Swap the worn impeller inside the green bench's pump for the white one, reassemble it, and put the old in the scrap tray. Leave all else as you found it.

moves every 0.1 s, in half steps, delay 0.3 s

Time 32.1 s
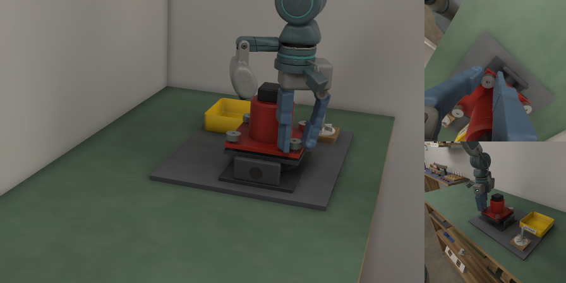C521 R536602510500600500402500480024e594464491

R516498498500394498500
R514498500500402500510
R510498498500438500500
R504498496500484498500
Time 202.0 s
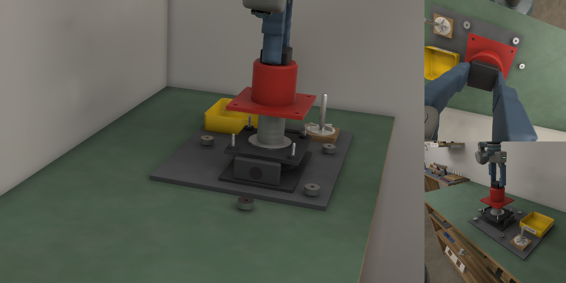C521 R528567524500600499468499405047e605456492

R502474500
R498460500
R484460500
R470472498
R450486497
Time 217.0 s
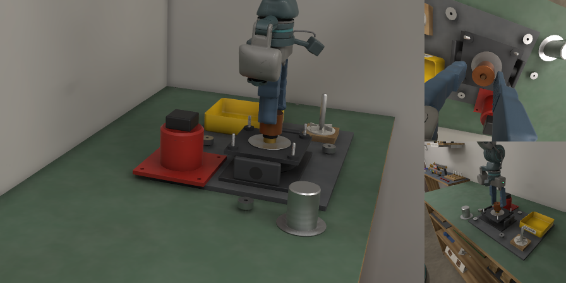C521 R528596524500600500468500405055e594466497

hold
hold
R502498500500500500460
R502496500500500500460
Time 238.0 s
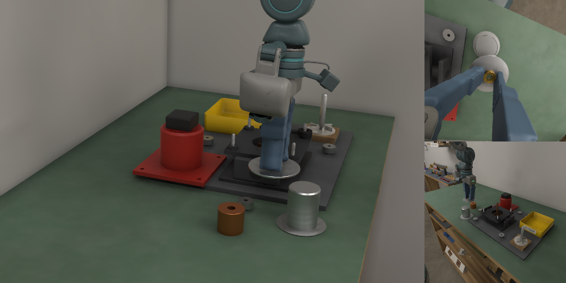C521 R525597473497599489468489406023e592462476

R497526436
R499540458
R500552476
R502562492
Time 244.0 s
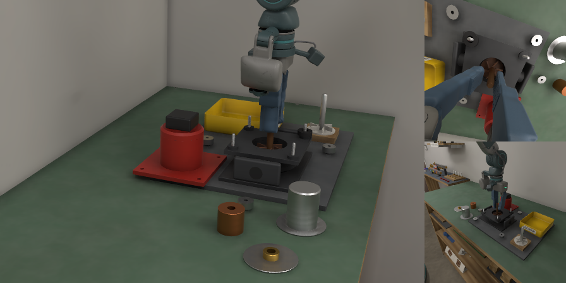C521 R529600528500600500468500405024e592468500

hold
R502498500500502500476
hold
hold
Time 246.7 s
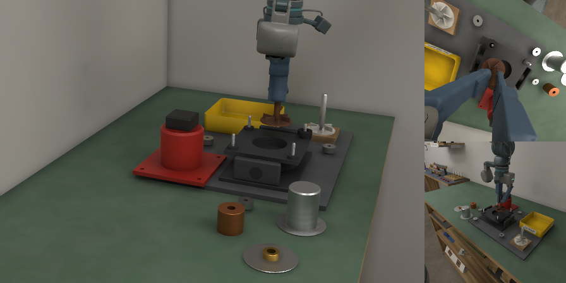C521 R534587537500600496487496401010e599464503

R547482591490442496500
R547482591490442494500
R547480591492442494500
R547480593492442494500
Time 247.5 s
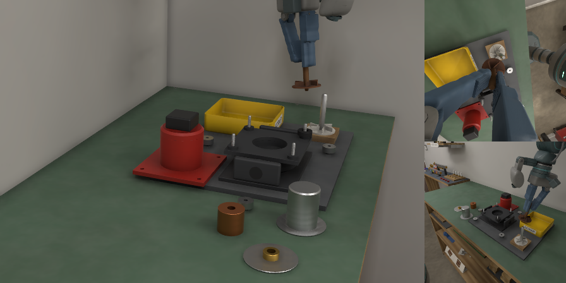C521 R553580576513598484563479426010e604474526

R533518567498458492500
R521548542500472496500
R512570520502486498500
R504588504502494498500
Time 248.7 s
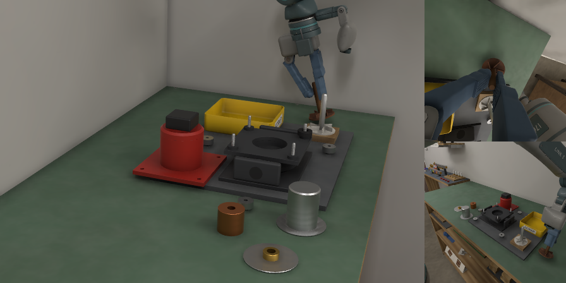C521 R565607602530595490590469469010e599499543

hold
hold
R500496496
R500496494
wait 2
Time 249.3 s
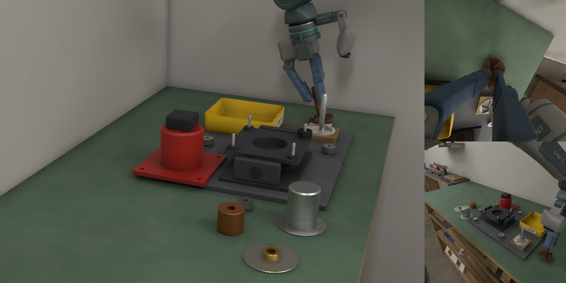C521 R565609602529595490590469469010e598500543

hold
R500498498500500500520
hold
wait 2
R502496496
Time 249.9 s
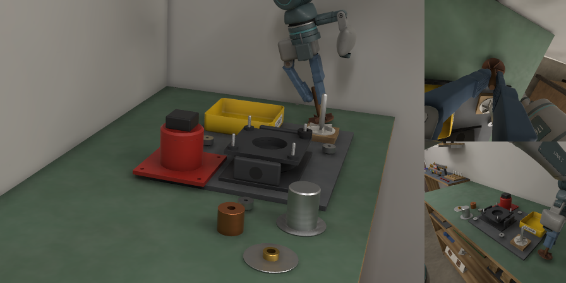C521 R565609602529595490590469469010e598500543

hold
hold
R504494496
R502486498
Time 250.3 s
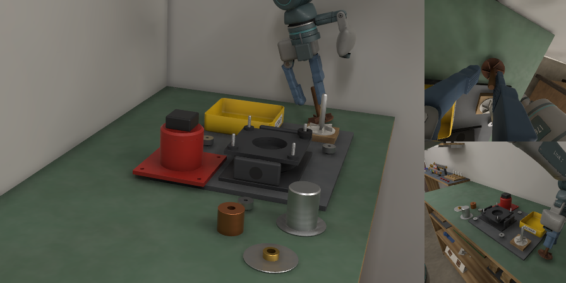C521 R565609602529595490590469469031e598500543

R498474498
R492462500
R488452502
R488454502
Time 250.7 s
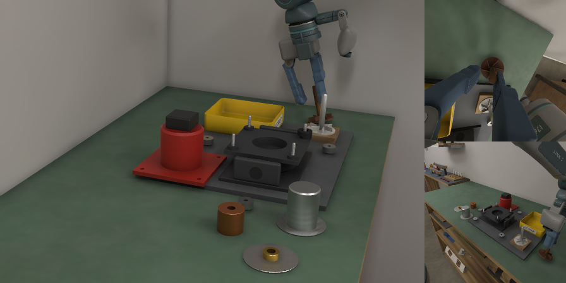C521 R565608602529595490590469469031e599499543

R490464500
R494476498
hold
hold
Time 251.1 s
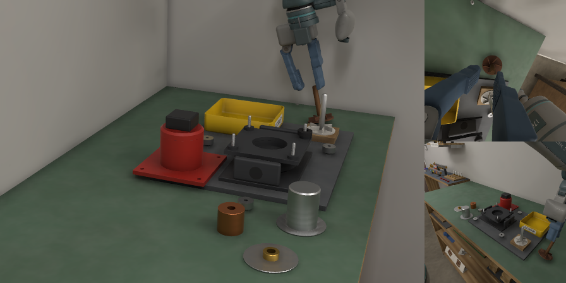C521 R563599603529595490590469469031e599497542

hold
hold
hold
hold
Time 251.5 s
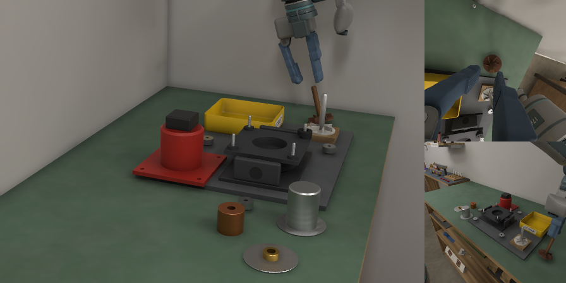C521 R562597603529595490590469469031e599496541

hold
hold
hold
hold
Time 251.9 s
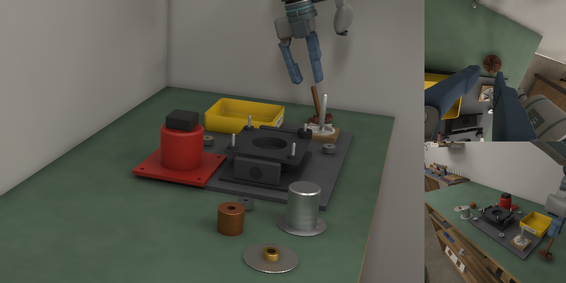C521 R562597603529595490590469469031e599496541

R500484494500504502500
R500474490502510502493
R500476478502524504500
R499486466504538508500
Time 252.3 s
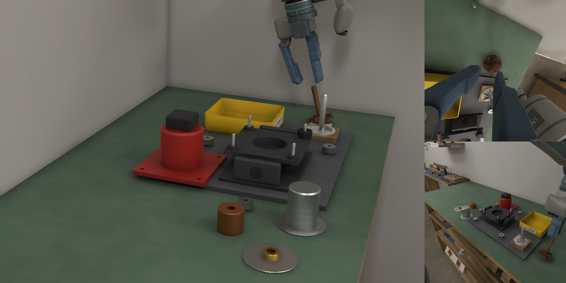C521 R562597603529595490590469469031e599496541

R499490460506552510500
R499490456506560510500
R499490454508564510500
R499490454510564508500
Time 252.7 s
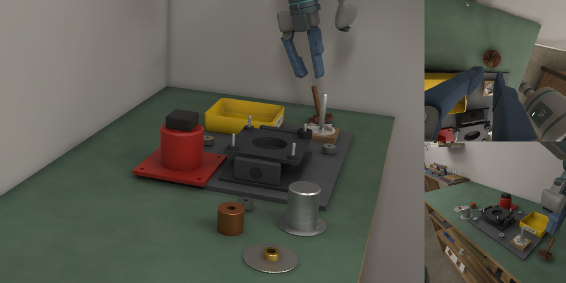C521 R562593599524596487584473454024e601491540

R499490452510562506500
R497490454510562506500
R499490456510562506500
R501488456512562504500
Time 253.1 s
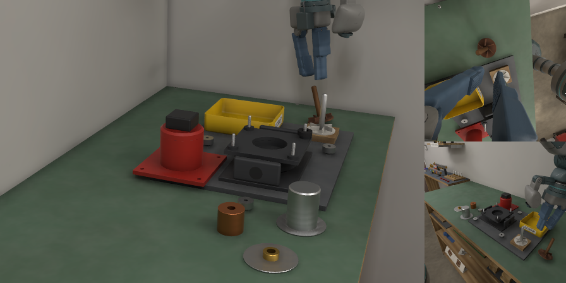C521 R562592590511598485556482419023e606480534

R501488456512562502500
R501490456512562500500
R501492462510556498500
R502494468508546498500
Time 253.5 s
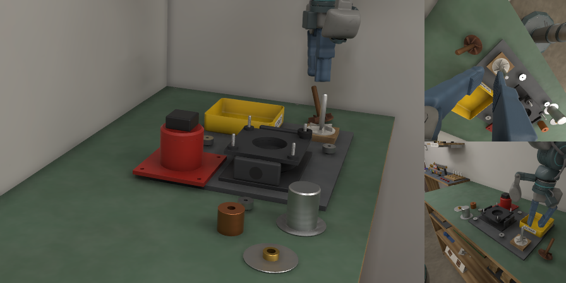C521 R561590581501600491514491401024e610470527

R502506478504528500500
R502516488502514500500
hold
hold
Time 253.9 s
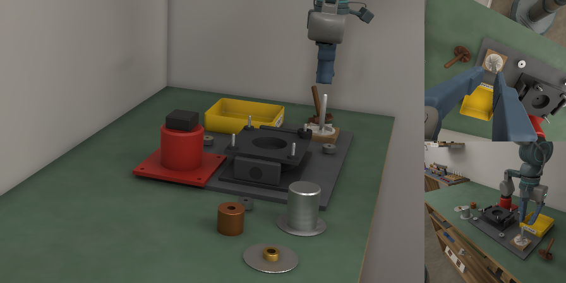C521 R561589573500600499474499404024e612464519

hold
R502498496
R502502498
R502516500
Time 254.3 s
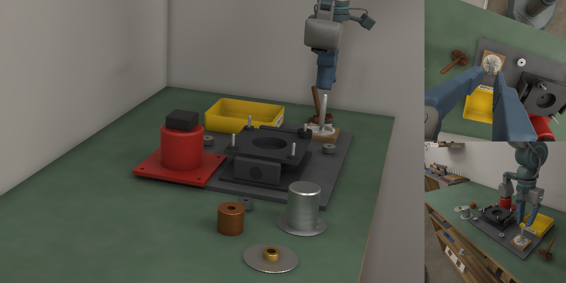C521 R561591572500600500468500405024e611464519

R502532502
R502546500
R500550498
R500542498
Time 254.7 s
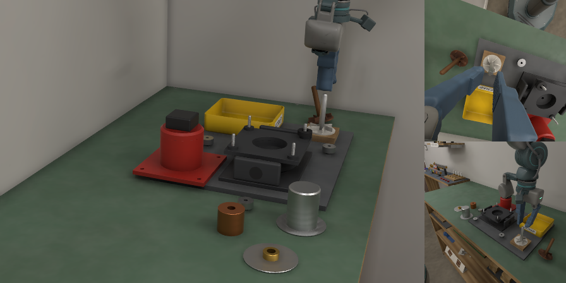C521 R561593572500600500468500405024e610465520

R502528498
R502512502
R504502502
R502498502
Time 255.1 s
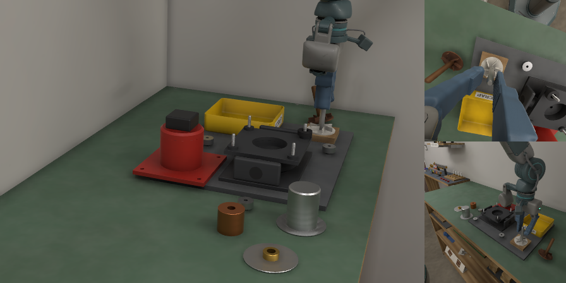C521 R561603572500600500468500405024e607470524

hold
R500496498500500500476
hold
hold
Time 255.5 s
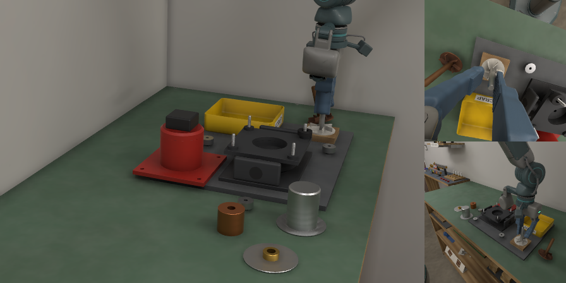C521 R562605573500600500468500405024e606471525

R502498498
R502496498
R502490498
R500482498
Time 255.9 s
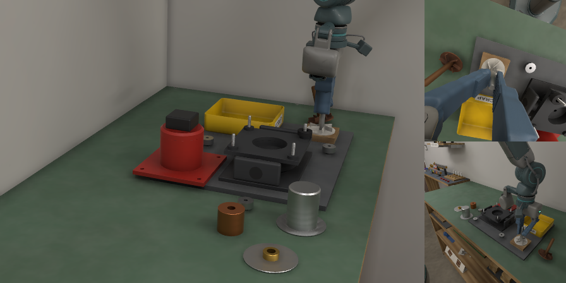C521 R561605573500600500468500405011e606471525

R500478498
R500480498
R502486498
hold
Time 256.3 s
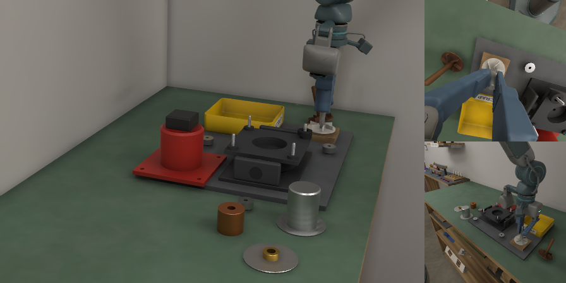C521 R562604573500600500468500405010e607470524

hold
hold
R490488484
R480478468
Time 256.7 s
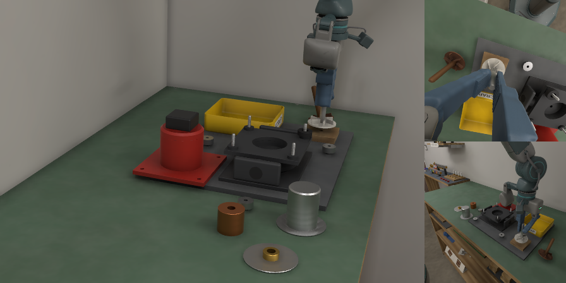C521 R562601573500600500468500405010e608469523

R467464449
R457456435
R449450427
R449450425
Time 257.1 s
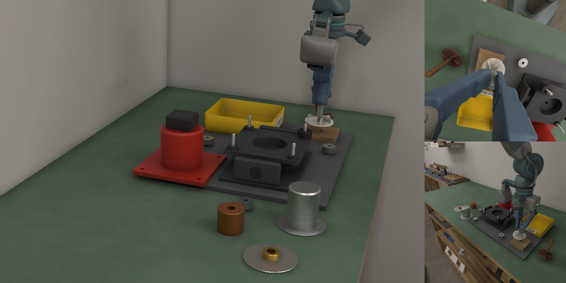C521 R559598569500600500468500405010e607467521

R449448425
R449450425
R449450425
R449450427
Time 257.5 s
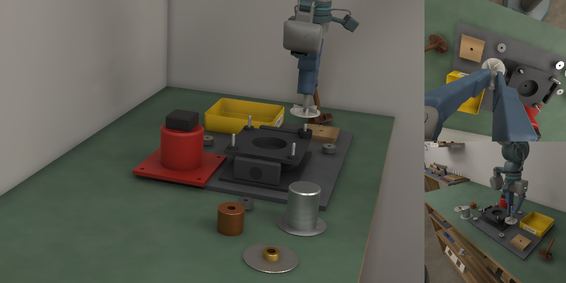C521 R548589554500600500468500405010e606462511

R453458431
R459474437
R467506449
R477538462
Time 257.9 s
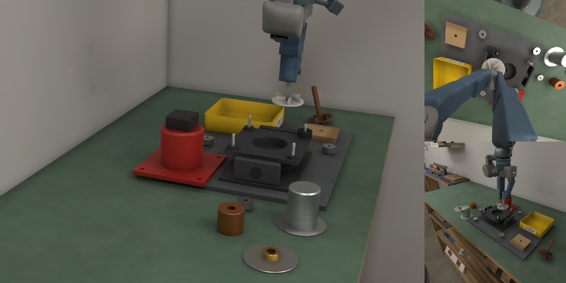C521 R536578538500600500468500405010e605459501

R486560480
R496564494
R504552500
R504532500
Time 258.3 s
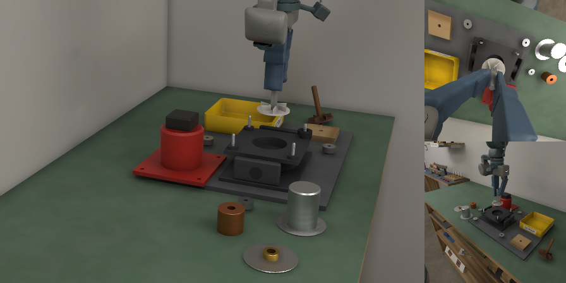C521 R529582528500600500468500405010e600460497

R504512500
R502502500
hold
hold
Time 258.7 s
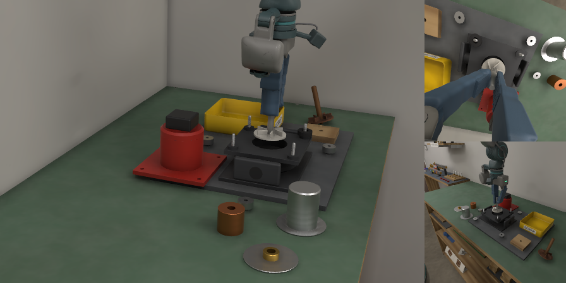C521 R529592528500600500468500405010e595465498

hold
hold
R504496502
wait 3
R504512500
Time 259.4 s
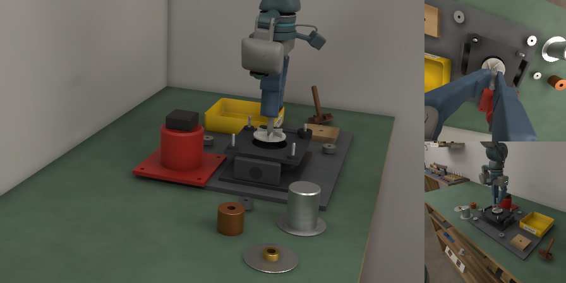C521 R529593528500600500468500405010e595465499

R504526500
R502528500
R502522500
R502518498
